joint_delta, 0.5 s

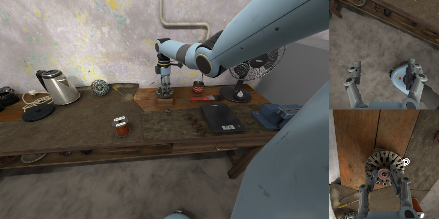R joints 40 30 44 22 -88 -81, 525 -538 106, 0 -1 -100, -87 50 0, 33. L joints 11 10 106 20 -95 162, 489 247 161, 34 -18 -92, -41 -91 3, 104. Torso joints 545. Camera 126 -65 472, 49 -58 -65, -77 -64 0

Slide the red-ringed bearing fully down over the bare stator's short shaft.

R498500503500498501491 L500500499500500500500
